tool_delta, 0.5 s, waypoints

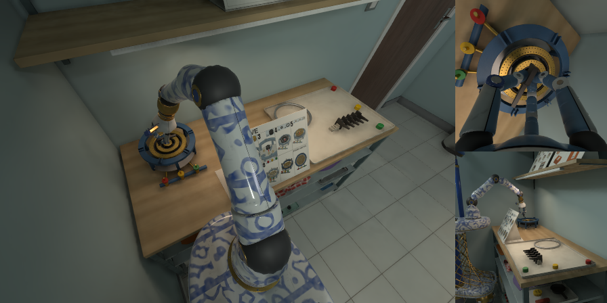R -287 631 563, -37 93 5, -45 -23 86, 2, tips 0 -14 146, 5 5 145, -5 5 146. Base. Camera 1600, 0 79 61, 100 0 0

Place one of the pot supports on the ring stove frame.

R582542535500500500510t500520488i479486483m521485482
